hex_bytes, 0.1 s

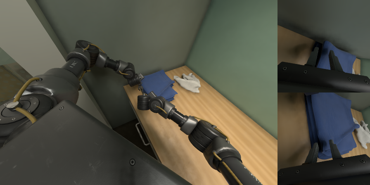R 88 605 435, 29 69 66, 71 -62 34, 33. L 2 608 620, 15 68 72, 76 -54 36, 33. Base. Head 32 52. Camera 1526, 0 78 62, 100 0 0

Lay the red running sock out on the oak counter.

7F37D97BF8147FC805B357FA7E27C9840802835AD3800800800800800
